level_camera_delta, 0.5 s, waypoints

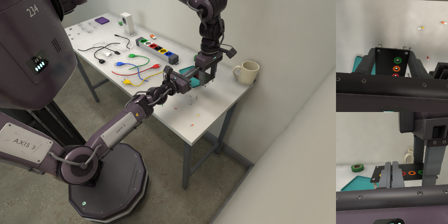R 89 470 616, 75 -1 66, 66 -8 -74, 2. L 144 483 581, 5 100 -6, -75 0 -66, 59. Camera 1416, -4 77 64, 100 5 0

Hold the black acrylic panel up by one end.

R500503499500500500501 L500500500500500500490
